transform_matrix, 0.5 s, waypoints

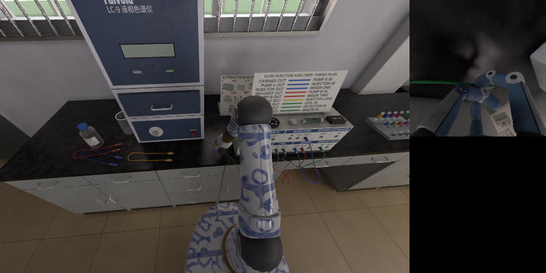R 608 -10 17, 41 9 -91, 89 19 42, 14, tips 0 28 103, 8 0 126, -9 0 126. Base. Head -5 47. Camera 20 144 748, 68 -6 -73, -9 -100 0
matrix: -0.212 0.886 0.413 0.608 0.977 0.191 0.093 -0.010 0.003 0.423 -0.906 0.017; gripper: 0.014; thumb: 0.000 0.028 0.103; index: 0.008 0.000 0.126; middle: -0.009 0.000 0.126
base: 0.000 0.000 0.000
head: -0.086 0.821

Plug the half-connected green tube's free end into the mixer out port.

matrix: -0.034 0.948 0.317 0.486 0.999 0.032 0.010 -0.029 -0.001 0.317 -0.948 0.115; gripper: 0.012; index: -0.008 0.000 0.115; middle: 0.007 0.000 0.115
